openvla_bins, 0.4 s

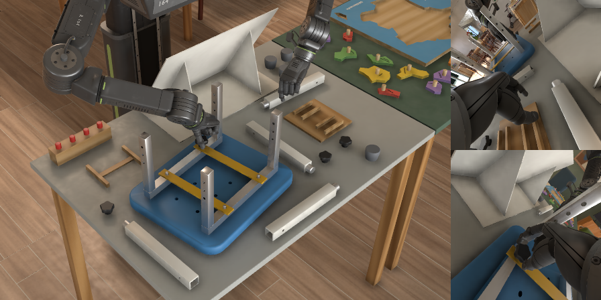R -64 -28 1728, -1 75 66, 53 -56 64, 11, tips -3 23 105, 29 56 105, 5 38 59, -9 35 52, -18 34 47. L 185 -166 1909, -1 76 66, 62 -51 60, 23, tips 13 -15 105, 13 -64 105, 5 -36 62, -8 -34 55, -18 -33 50. Base. Camera 1203, 1 -75 -66

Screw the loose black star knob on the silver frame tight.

128 128 128 128 128 128 0 137 133 127 123 122 126 128 128 128 128 128 128 128 128 128 128 128 128 128 128 128 73 128 128 128 128 128 128 128 128 128 128 128 128 128 128 128 128 128 128
